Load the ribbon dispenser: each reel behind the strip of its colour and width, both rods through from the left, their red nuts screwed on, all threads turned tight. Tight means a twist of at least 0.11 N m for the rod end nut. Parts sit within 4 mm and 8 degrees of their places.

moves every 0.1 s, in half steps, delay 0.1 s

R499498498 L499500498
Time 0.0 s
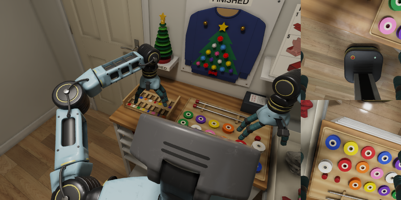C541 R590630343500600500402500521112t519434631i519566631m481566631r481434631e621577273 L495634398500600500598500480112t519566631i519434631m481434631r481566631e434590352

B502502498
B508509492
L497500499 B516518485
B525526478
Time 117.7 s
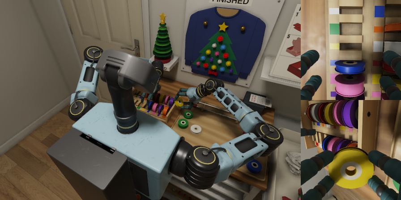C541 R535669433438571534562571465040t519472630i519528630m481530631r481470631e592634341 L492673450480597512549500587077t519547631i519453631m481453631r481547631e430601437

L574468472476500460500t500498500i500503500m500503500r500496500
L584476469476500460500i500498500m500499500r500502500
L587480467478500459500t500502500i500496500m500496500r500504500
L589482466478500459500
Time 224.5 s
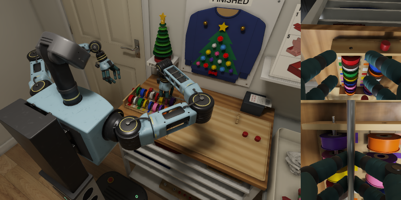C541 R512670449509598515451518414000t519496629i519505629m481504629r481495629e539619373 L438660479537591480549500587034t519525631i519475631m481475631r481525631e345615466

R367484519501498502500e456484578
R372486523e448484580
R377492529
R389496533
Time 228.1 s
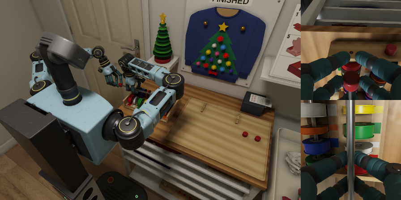C541 R470669462508598515452518414000t519495630i519506630m481504629r481497629e519617398 L441668477537591480549500587004t519512629i519492628m481483631r481518631e347617468

R497500499t500501500i500498499m500501500r500499500 L489500502
R492502502503500501500i500499499m500502500r500498500 L476502510
R484504508505498501500m500502500r500498500 L457504521
R476506510508498502500i500498499 L440504531
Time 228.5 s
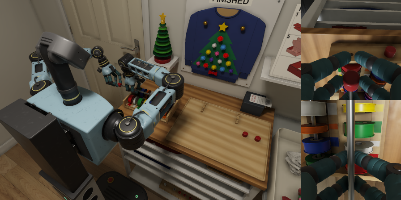C541 R469670462508598516452518414000t519494630i519507630m481507630r481494630e519617399 L439668478537591480549500587003t519512629i519493628m481483631r481518631e346617467

R469508514508498502500t500504498i500494497m500494497r500505497 L422506542
R464510517511498503500t500507496i500489495m500490495r500509495 L409508550
R458510520511498503500t500506497r500509496 L397510554
R458512523514498503500 L390512558
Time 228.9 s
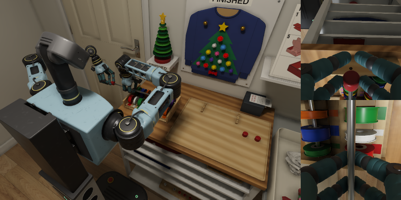C541 R463671466507597522453523415000t519495630i519506629m481504628r481496628e515618402 L423670487537590480549500587003t519512629i519493628m481483631r481518631e335620461

R456512524514498503500m500493497r500507497 L389512559
R456512524514498503500t500506497i500490496m500492497 L387512560
R455512522512496504500t500507497r500508497 L387510560
R455512522512498504500 L387510560
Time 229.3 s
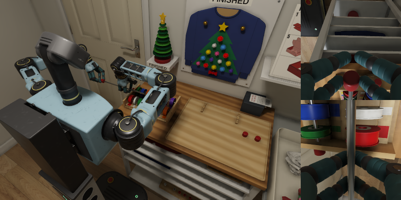C541 R456674470505596528453527416000t519495630i519506630m481504629r481496629e512619404 L406672497538590479549500587003t519512629i519493628m481483631r481518631e330622457

R455512522514498503500 L389510559
R457512521514498503500t500504498i500494497m500496498r500504498 L390512558
R465516519512498504500t500501500i500499499m500501500r500499500 L397516554
R471524515509498504500t500501500m500501500r500498500 L409522550
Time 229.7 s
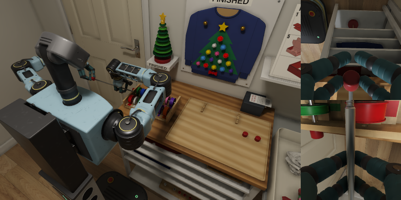C541 R448676475503594535454532417000t519495630i519507630m481505629r481495629e507621407 L387674507538590479549500587003t519512629i519493628m481483631r481518631e326624454

R484536508t500501500m500501500 L431536537
R492548502t500501499 L454548525
R499558498m500499499e496518505 L475558513e511502510
R501562497e496528500 L489560504
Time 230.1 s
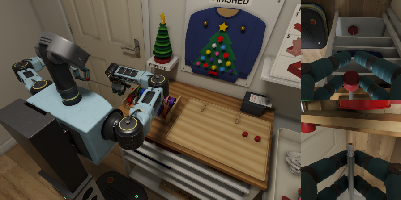C541 R445684477501593538454534418000t519494630i519508630m481508630r481492630e504625408 L375682514537590479549500587003t519512629i519493628m481483631r481518631e327625454

R502556496m500498499r500502499e496530500 L497556499
R500546496e496528500 L501546497
R500528496e497516499 L501528497
R501512497m500497500e497504502
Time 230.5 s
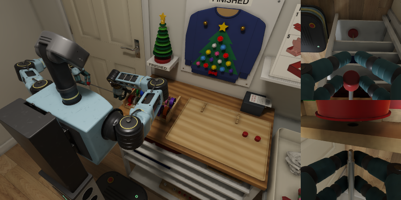C541 R445692476501593538454534418000t519494630i519507630m481507630r481493629e504628408 L375690514537591479549500587003t519512629i519493628m481483631r481518631e328625455

Rt500502500e498500501 Le503500505
Ri500497500r500502500
hold
Rt500502499m500497499r500503499
